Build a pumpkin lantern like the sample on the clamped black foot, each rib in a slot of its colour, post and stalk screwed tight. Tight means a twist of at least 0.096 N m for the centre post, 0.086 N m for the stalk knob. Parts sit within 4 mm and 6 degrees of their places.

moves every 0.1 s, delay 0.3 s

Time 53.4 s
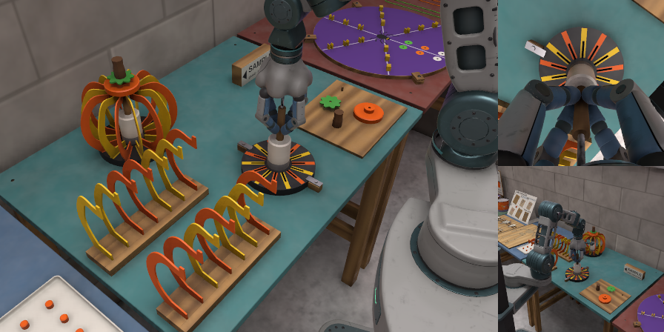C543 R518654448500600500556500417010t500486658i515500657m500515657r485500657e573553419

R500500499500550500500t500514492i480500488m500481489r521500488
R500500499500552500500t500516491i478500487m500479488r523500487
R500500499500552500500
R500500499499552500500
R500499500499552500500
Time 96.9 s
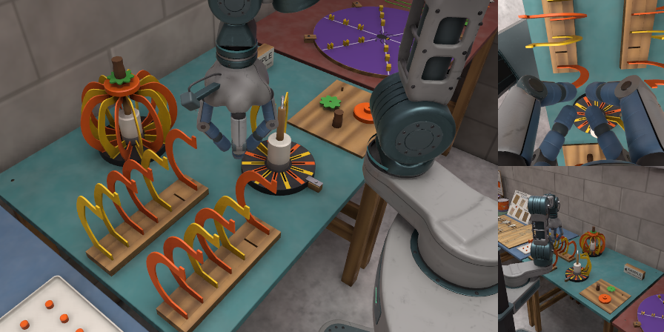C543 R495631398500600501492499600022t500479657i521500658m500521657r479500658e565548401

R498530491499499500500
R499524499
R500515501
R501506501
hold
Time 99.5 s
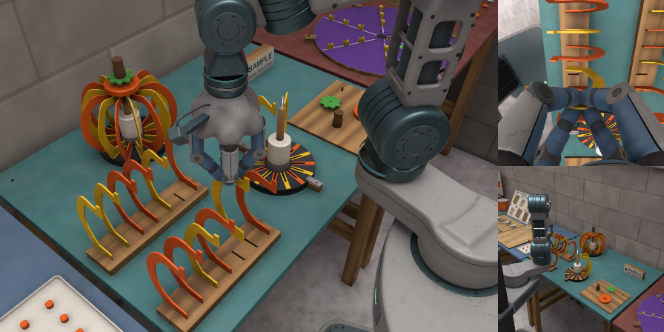C543 R493622390499600500485500599005t500489657i511500657m500513656r488500657e564548400

R503465543500486500500
R503475550501484500500
R502484554501483499500
R503492556500482499500
R503498558500482500500
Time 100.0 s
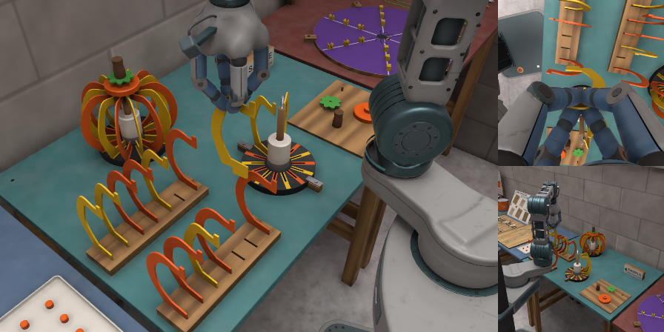C543 R494604407499600500465500594005t500489657i511500657m500513656r488500657e566548402

R504507556500483500500
R503517553500483500500
R502528546500485500500
R502539535501489500500
R502544522501493500500
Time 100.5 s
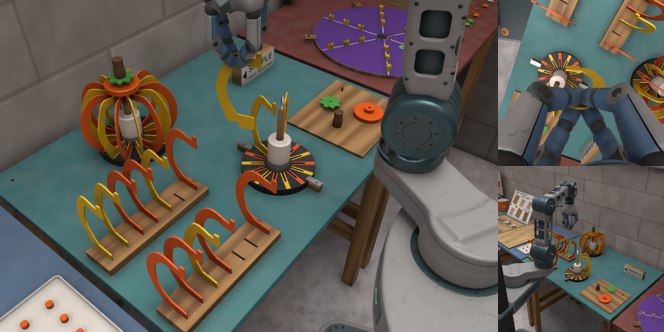C543 R496607436500600499437500578005t500489657i511500657m500513656r488500657e562549410

R500543512501496500500
R502535505
R505525501
R509521499
R513525500
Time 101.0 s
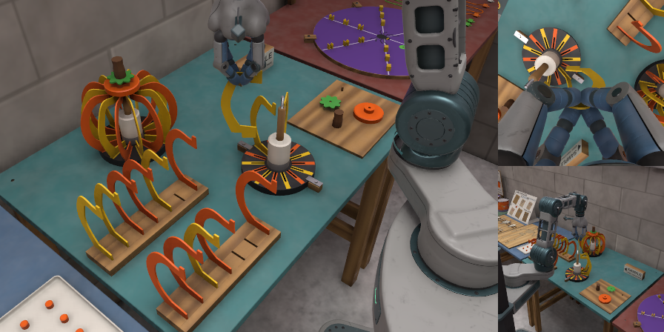C543 R496627448501600500428501570005t500489657i511500657m500513656r488500657e560551416

R513526500
R508521500
R502514500
hold
hold
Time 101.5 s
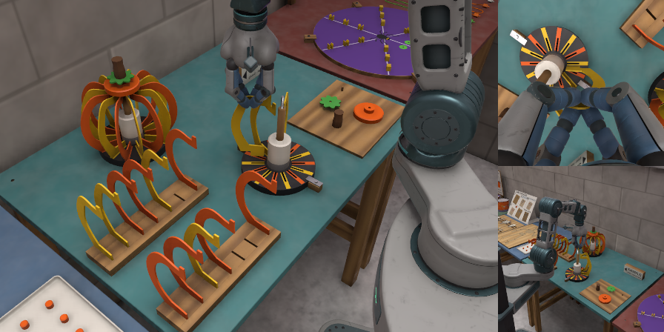C543 R502640448500600500428500570005t500489657i511500657m500513656r488500657e562551417

hold
hold
R501502499500499500500
R501504498500498500500
R501507499
R500509500
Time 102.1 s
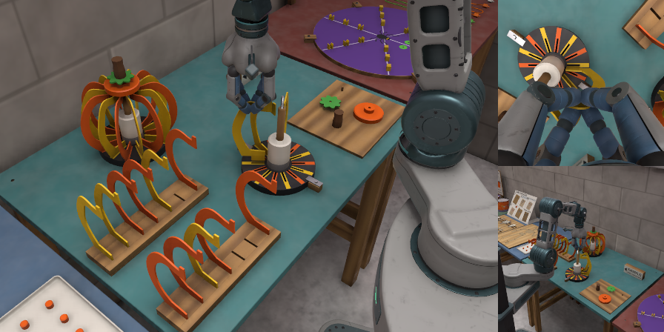C543 R502641448500600500428500570005t500489657i511500657m500513656r488500657e562551417

R500506500
hold
hold
hold
R500504500t500509495i486499492m499489494r514499492
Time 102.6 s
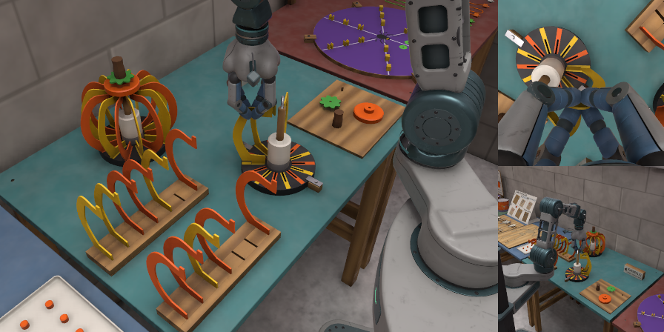C543 R502645447500600500427500569005t500489657i511500657m500513656r488500657e561551417

R500507500t500503499i495500498m500496499r505500498
R500506500t500499500i501500500m500501500r499500500
Rt500497500i503500500m500503500r497500500
Rt500495499i505500499m500505499r495500499
Rt500492500i509500499m500509500r492500499
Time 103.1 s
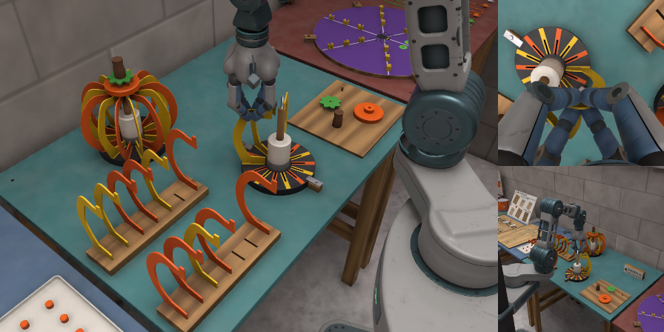C543 R502646447500600500427500569007t500487658i512500658m500514657r487500658e561552417

hold
R500499500t500497500i504500500m500502501r497500500
R500493500
R499485500
R496474497500501500500
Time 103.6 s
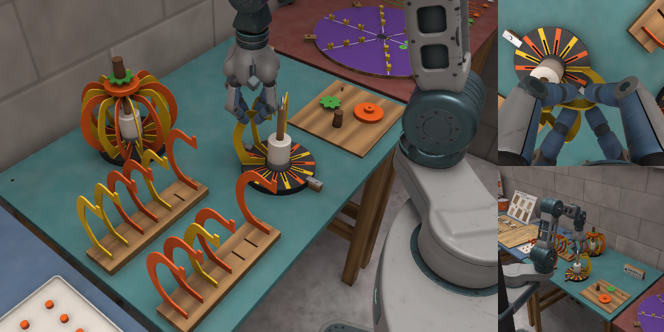C543 R502647447500600500427500569024t500479657i521500657m500522657r479500657e561552417

R490467493500504500500
R479468486500509500500
R467474478500514500500
R459483473500517500500
R455491471500519500500
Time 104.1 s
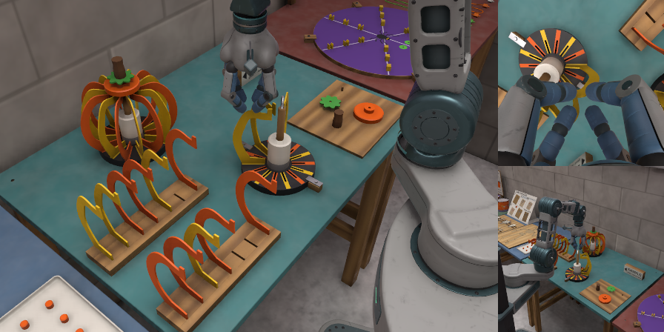C543 R498633444500600500432500573022t500479657i521500657m500521657r479500657e561550415

R455497470500519500500
R455500470500519500500
R455504470500519500500
R456509471500519500500e462512492
R461517474500517501500
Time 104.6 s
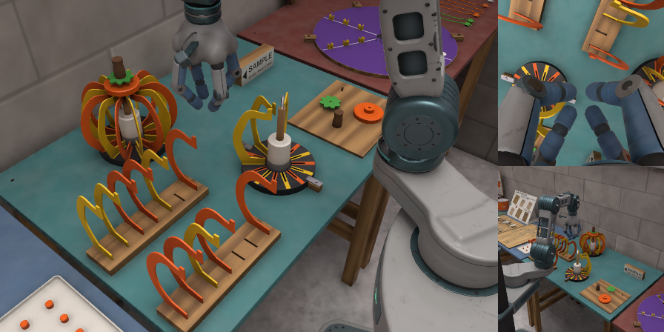C543 R475628429500600500460500592022t500479657i521500657m500521657r479500657e543553410

R467524478500514501500
R479528486500508501500
R490530493500504501500
R498525499
R500518500
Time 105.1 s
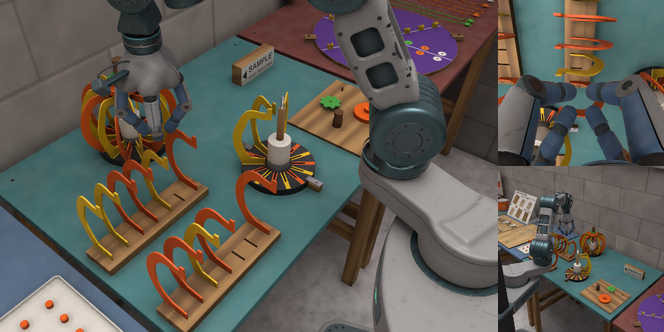C543 R457636417501600500486500599022t500479657i521500657m500521657r479500657e525559406

R500510500
hold
R501500501
hold
Rt500504500i496500500m500495500r504500500
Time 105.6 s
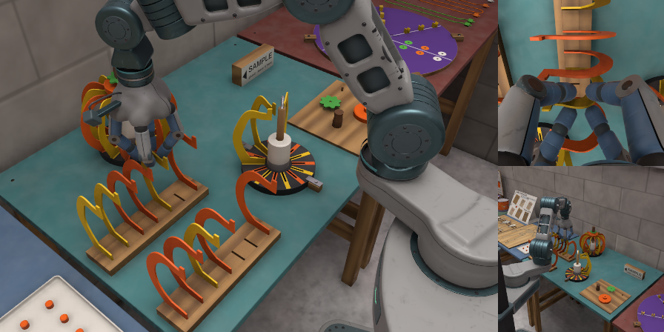C543 R455646416500600500488500599022t500479657i521500657m500521657r479500657e524560406

hold
Rt500504500i496500500m500495500r504500500
Rt500504500i496500500m500495500r504500500
Rt500504500i496500500m500495500r504500500
Rt500504500i496500500m500495500r504500500
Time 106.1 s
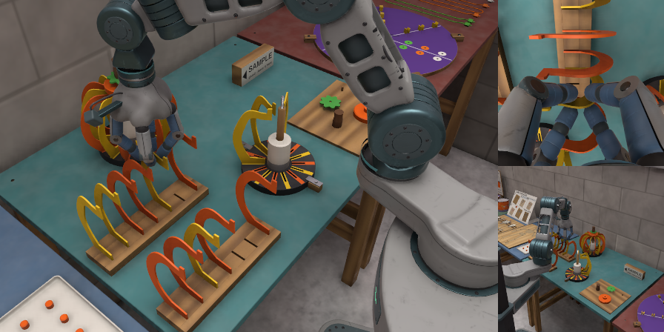C543 R455646416500600500488500599014t500483657i517500657m500516657r483500657e524560406

Rt500499500i500500501m500499500r505500500
Rt500503498i494500497m500493496r506500497
Rt500508495i487500492m500487492r511500493
Rt500512494i482500489m500482489r516500490
R500498500
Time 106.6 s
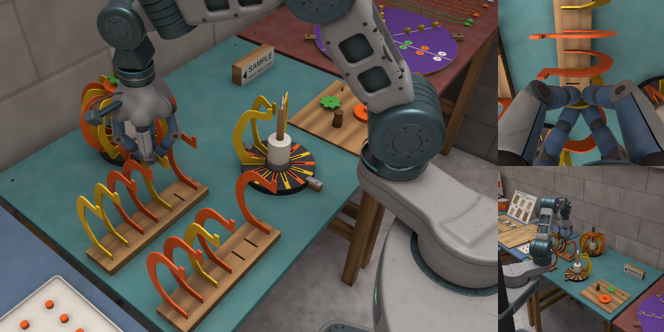C543 R455646416500600500488500599008t500486657i515500658m500513658r487500658e524560406

R500493500i485500491
R500484500t500509495
R500471500
R501458500500499500500
R504451501500497500500
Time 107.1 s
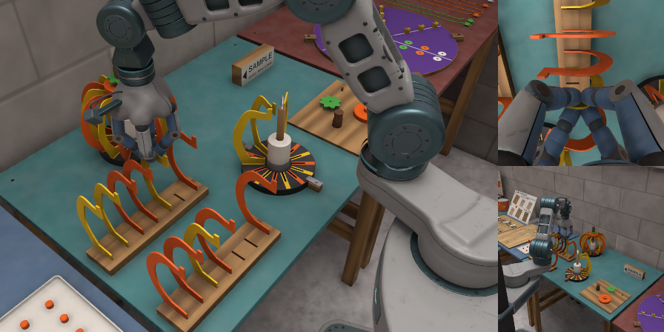C543 R455644416500600500488500599004t500488656i513500656m500511657r488500656e524560406

R507448502500493500500
R513449504500487499500
R521452506500481499500
R531458509500473499500
R539466512500465499500
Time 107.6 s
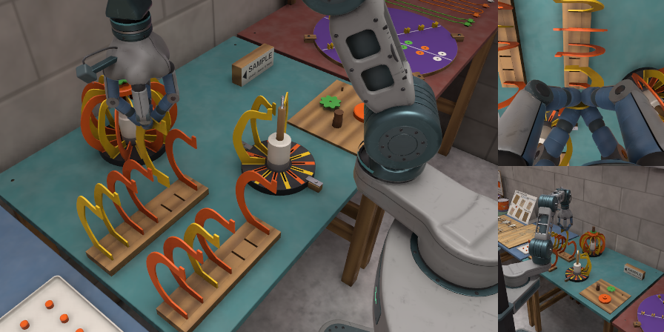C543 R458618417499600500477500597004t500488656i513500656m500511657r488500656e530555404

R546477514500459499500e540491507
R550487514500455499500e546493509
R552497516500453499500
R551507516500453499500
R546520513499457499500
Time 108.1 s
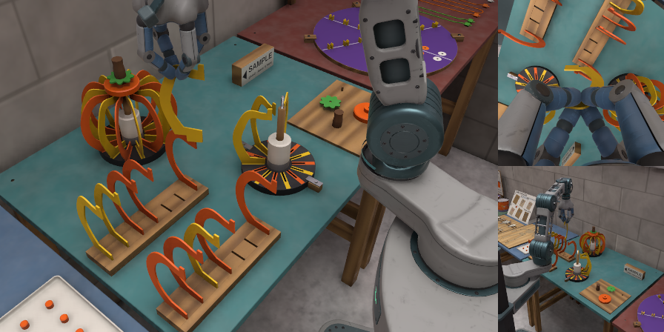C543 R479602423499600501423499564004t500488656i513500656m500511657r488500656e549550407

R541531512499463499500
R531543509500472499500
R520546505501481499500
R510541503500490500500
R505533502500496500500
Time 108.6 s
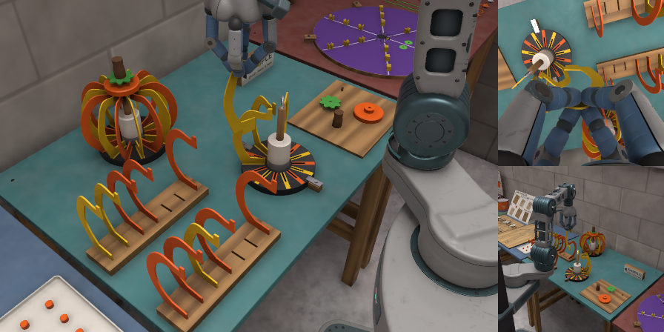C543 R500612430499600500400499501004t500488656i513500656m500511657r488500656e571548410

R504525503
R505521506
R507522510
R509524511
R506522507
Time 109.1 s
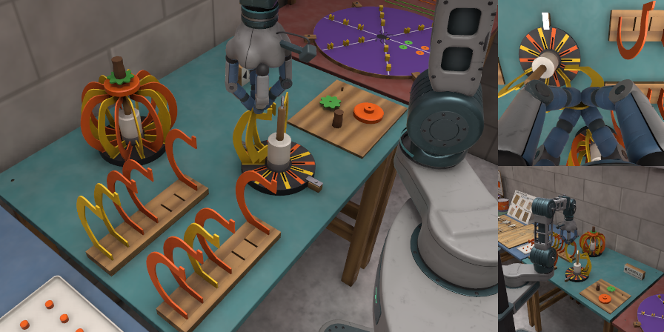C543 R505630432500600500401500487004t500488656i513500656m500511657r488500656e572549411

R502517503
R500509500
hold
hold
hold
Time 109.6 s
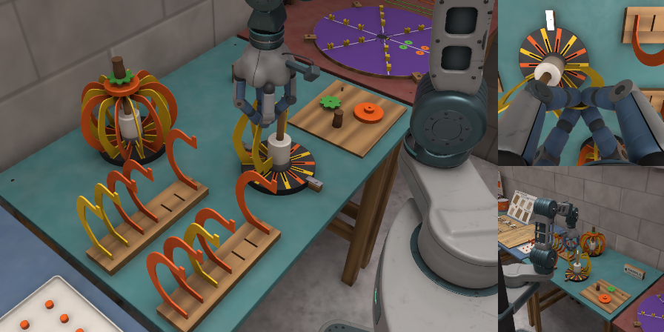C543 R508641435500600500401500488004t500488656i513500656m500511657r488500656e571549412

R498501501500501500500
R497502501500502500500
R498502501500502500500
R499502500
R499505500
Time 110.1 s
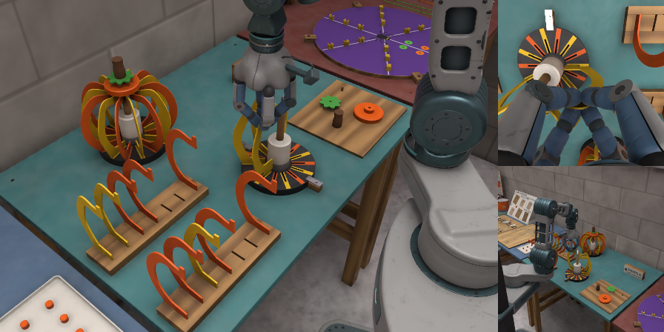C543 R508642435500600500401500489004t500488656i513500656m500511657r488500656e570549412

R499508500
R500506500
hold
hold
hold
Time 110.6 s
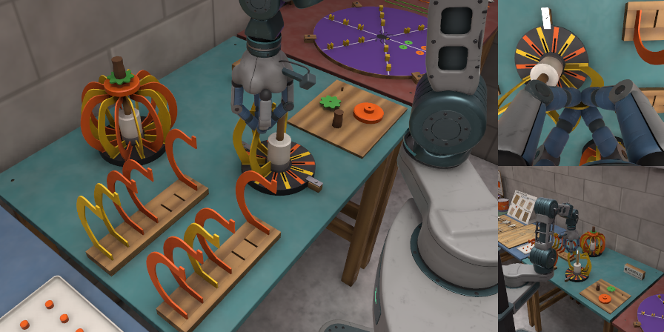C543 R507644436500600500401500490004t500488656i513500656m500511657r488500656e569550413

R501504499501500501500t500507497i489499494m501488493r512499493
R503508499501500502500t500502499i496500498m500496498r504500498
R502506499t500499500i501500500m500501500r499500500
Rt500497500i503500500m500503500r497500500
Rt500495500i505500500m500505500r495500500
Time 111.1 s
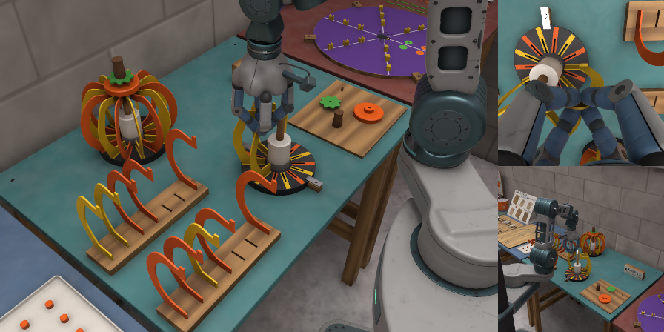C543 R507646435499600501401499490004t500488656i513500656m500511657r488500656e569549413

hold
Rt500498500
R500499500t500498500m500504500r497500500
R500493500t500498501i501500501
R500485499t500498501i501500501r498500501
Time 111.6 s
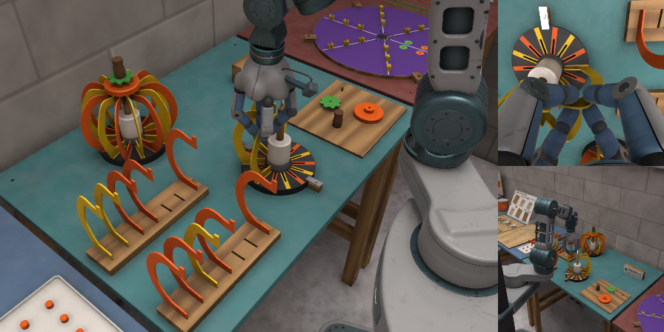C543 R508647435498600501401498490015t500482656i518500657m500516657r483500657e570549413

R498475495500497500500i501500501
R496468489500492499500i501500500
R490469476500482499500
R484475464500473499500t500499500
R480483455500467499500
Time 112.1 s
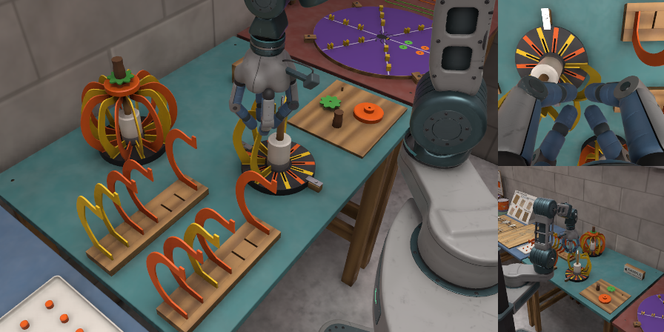C543 R507639434498600501401498487021t500480657i520500658m500520657r480500657e573549411

R479489451499465499500
R478495450499464499500
R479499450500464499500
R479500450500464500500
R479502450500464500500
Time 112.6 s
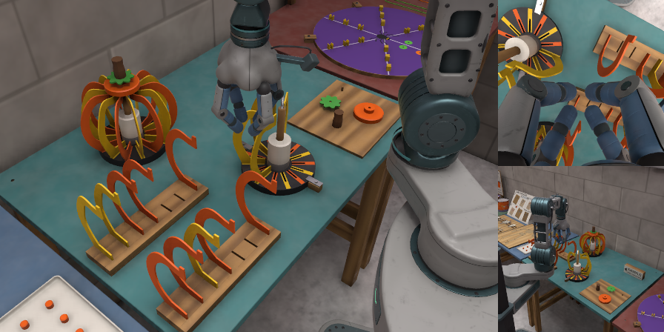C543 R498628412499600500422499438022t500479657i520500657m500520657r480500658e568548407

R479505451500464500500
R479509452500465500500
R481516456499468500500
R484523463499473500500
R490528476499483501500
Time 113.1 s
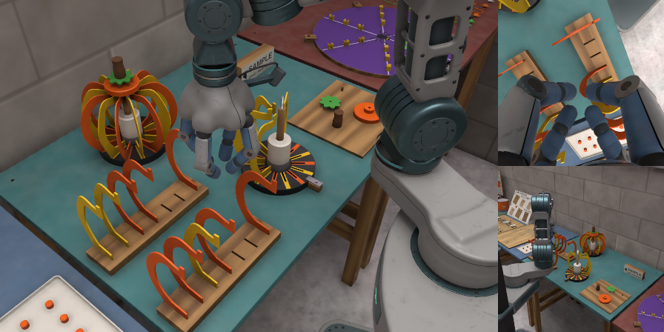C543 R487630386500600501478501402022t500479657i520500657m500520657r480500658e554549400

R496529489500492501500
R500525498
R500518500
R500509501
R500503501
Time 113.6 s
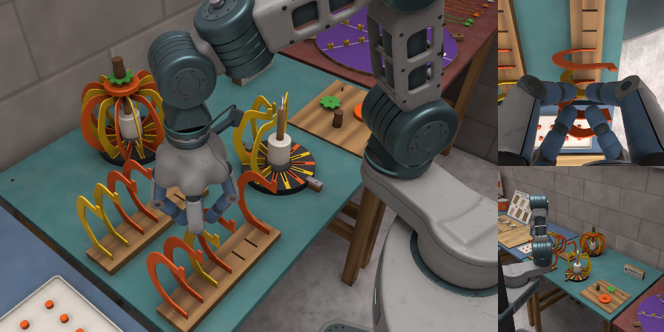C543 R481643372500600501513501401022t500479657i520500657m500520657r480500658e544552394

hold
hold
Rt500504500i495500500m500496500r505500500
hold
Rt500505500i495500500m500496500r505500500
Rt500505500i495500500m500496500r506500500
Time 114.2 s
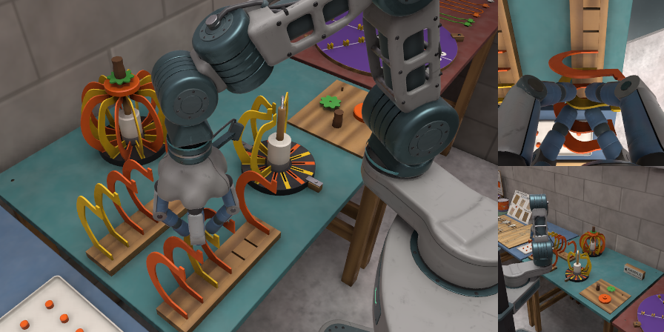C543 R481646372500600500512500401020t500480657i519500657m500519657r481500658e543552394

Rt500505500i495500500m500496500r505500500
Rt500503500i495500500m500496500
Rt500502499i496500498m500497499r505500498
Rt500506496i490500494m500490494r512500493
Rt500511494i484500490m500484491r518500489
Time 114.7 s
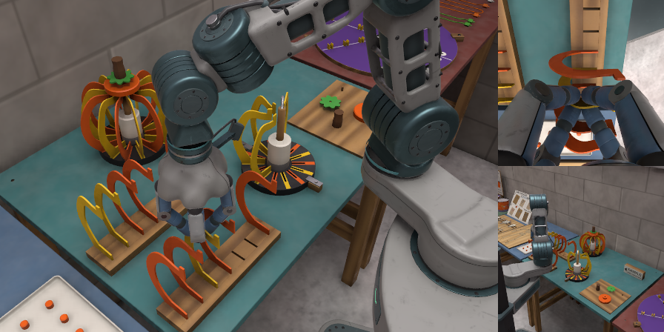C543 R481646372500600500512500401009t500486658i513500658m500514658r487500659e543552394

Rt500511493i483500489m500484490r519500488
R500499500t500510494i484500490r518500489
R500493500m500485491
R500484500r517500490
R500470500
R500457500
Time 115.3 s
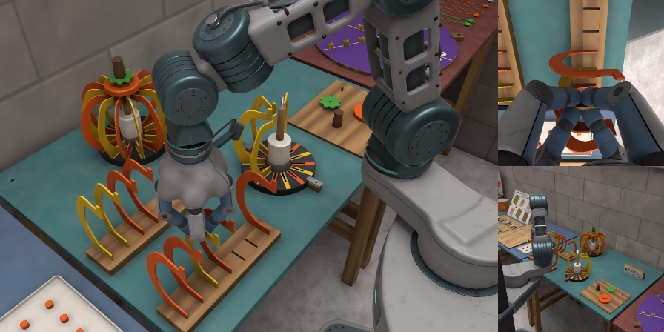C543 R481644372500600500512500401005t500488656i511500657m500512656r489500657e544552394

R500449500
R501447501500501499500
R504446505500506499500
R508448510500512499500
R515453518500522500500
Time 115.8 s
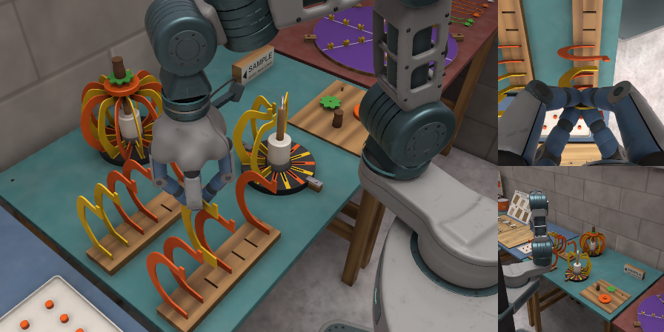C543 R482620372500600500511500401005t500488656i511500656m500512656r489500657e549549396

R521460526500532500500
R528471533500542499500
R532484538500549499500
R534496541500552499500
R535504542500552499500
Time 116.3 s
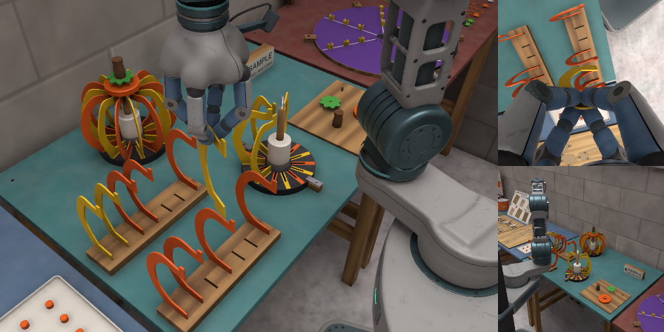C543 R490600383499600500466499406005t500488656i511500656m500512656r489500657e560548400

R535508541500552499500
R535510541500552499500
R535511541500552499500e534502502
R534511541500551499500e531501502
R534513541500551500500e529501500
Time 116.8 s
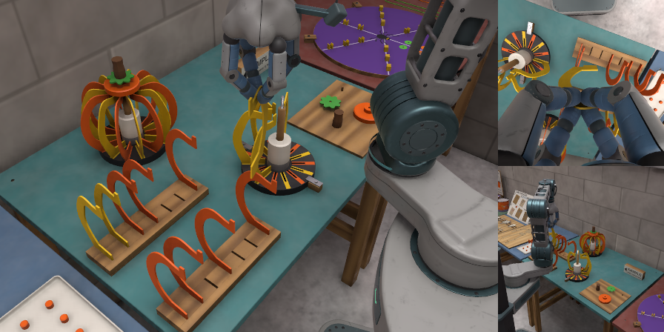C543 R511602407500600499401499485005t500488656i511500656m500512656r489500657e580549403

R534515540500551500500e525502494
R533520539500549500500e520501491
R531525537500547500500e514500491
R527531533500542500500e509500493
R522536527500534500500
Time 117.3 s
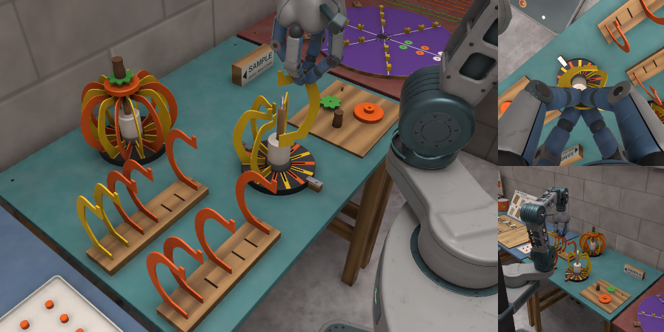C543 R527609427500600500423500563005t500488656i511500656m500512656r489500657e594550401

R514535517500522500500
R506530508501511500500
R499524504
R493520504
R489521505500500500500
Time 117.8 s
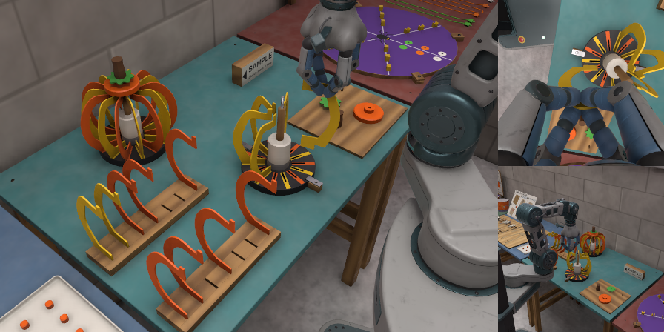C543 R537628439500600499466500594005t500488656i511500656m500512656r489500657e596550399

R487525505
R491523504t500509495r518499489
R496517502
R500509500
hold
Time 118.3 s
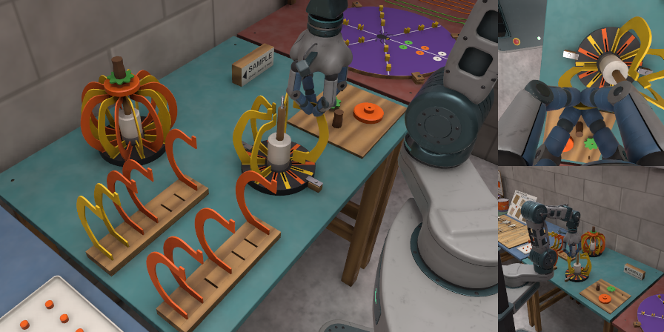C543 R532640441500600499466501594005t500488656i511500656m500512656r489500657e588548404

hold
hold
R501500501500499500500
R502501502500497500500
R502502501
R501503500
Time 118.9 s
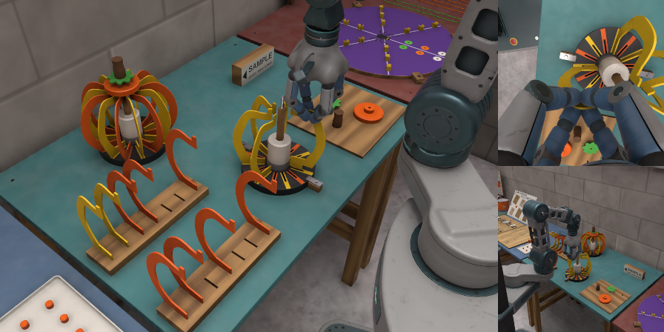C543 R532641441500600500465500594005t500488656i511500656m500512656r489500657e587548404

R500505500
R500508500
R500506500
hold
hold
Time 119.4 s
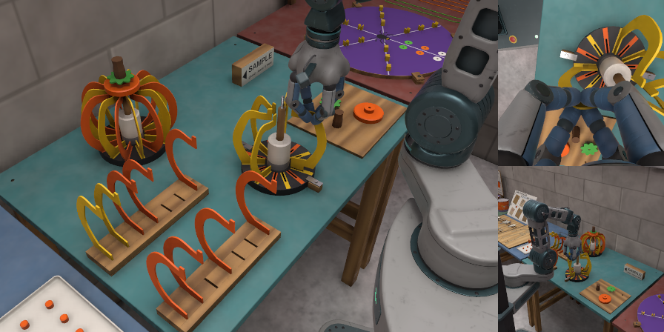C543 R533643442500600500463500593005t500488656i511500656m500512656r489500657e587548405

R499504499501499499500t500507497i488499493m500489494r514499492
R499507498502499499500t500502499i496500498m500496498r505500498
R499506498t500499500i501500500m500501500r499500500
Rt500497500i503500500m500503500r497500500
Rt500495500i505500500m500505500r495500500
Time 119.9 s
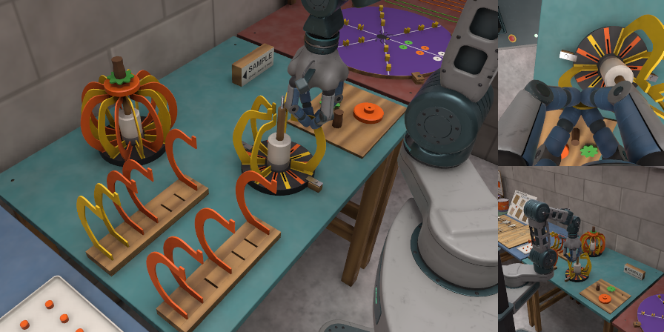C543 R532646441501600501463499593007t500487657i512500657m500513656r488500658e586548405

Rt500493500i507500500m500507500r492500499
Rm500506501r493500500
R500499500t500498501m500503501r496500500
R500493500
R499485500
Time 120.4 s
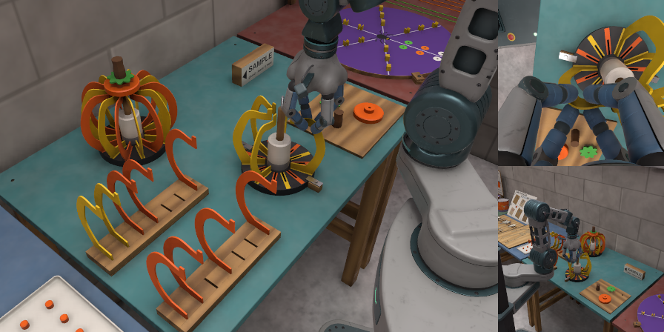C543 R532647441501600501463499593022t500479657i520500657m500520657r480500657e586548405

R494474498500501500500
R488467494
R474469487499502500500
R462475481499503500500
R454484478499504500500i500500501e473498507
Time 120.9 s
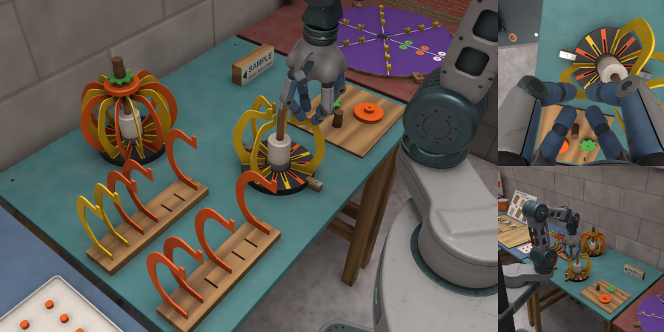C543 R530636440500600501463499593022t500480658i520500657m500521657r479500657e588549403

R452491476499504500500
R451496475500503500500
R450498475500503501500
R450499475500504501500
R452500476500504501500
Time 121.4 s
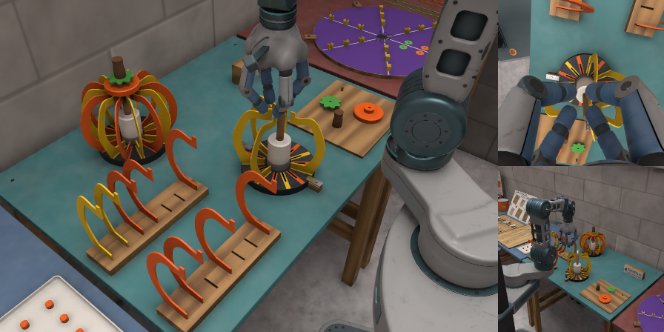C543 R507628428501600500469500595022t500480658i521500658m500521657r479500657e573548405

R451500476500504501500
R451500475500504501500
R451500476500503501500
R451501476500503501500
R451501476500504501500
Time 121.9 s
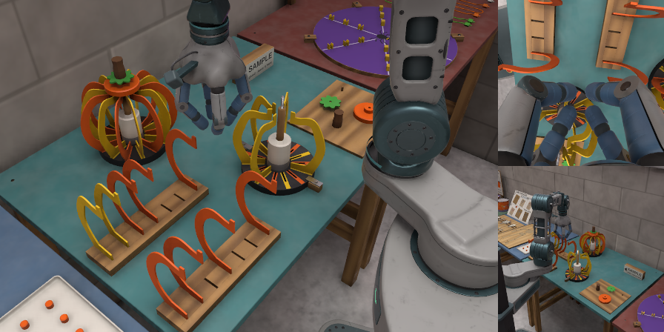C543 R478628414500600500477500597022t500480658i520500658m500521657r479500657e550549403

R451502475500504500500
R452505476500504501500
R453509476500503501500
R456515478500503501500
R461523481500503501500
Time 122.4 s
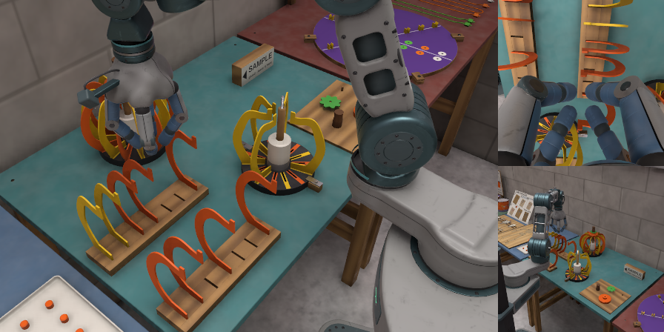C543 R452630401501600500484500599022t500480658i520500658m500521657r479500657e525555397

R475529488
R489530495e488512500
R497525499
R500518501
R500510500
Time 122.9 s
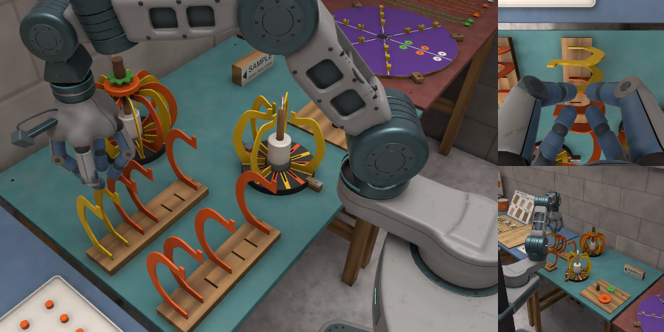C543 R438643394501600500487500599022t500480658i520500658m500521657r479500657e509565392

hold
hold
hold
Rt500505500i494500500m500495500r505500500
hold
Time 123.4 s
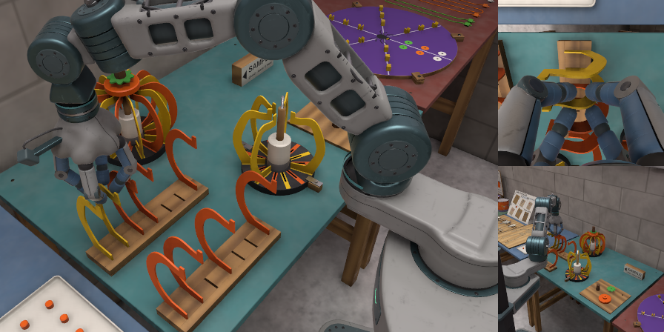C543 R438646394500600500487500599022t500480658i520500658m500521657r479500657e508566392

Rt500505500i494500500m500495500r505500500
Rt500505500i494500499m500495500r505500500
Rt500505500i494500500m500495500r505500500
Ri499500500m500499500r503500500
Rt500504497i493500496m500493496r507500496
Rt500508494i486500491m500486492r513500492
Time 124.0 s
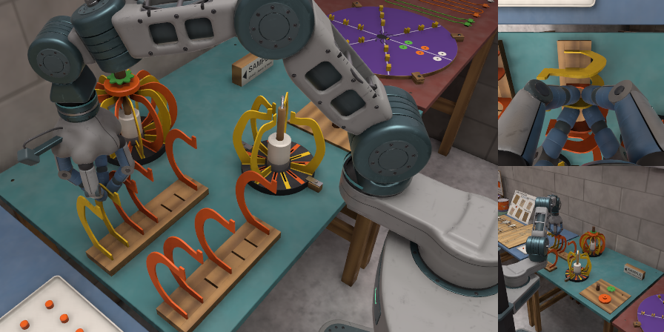C543 R438646394500600500487500599009t500487658i513500658m500515658r485500658e508565392

R500499500t500511493i481500488m500481489r518500489
R501492500m500483490r516500490
R501483499i483500490
R503469498
R505457496r515500491
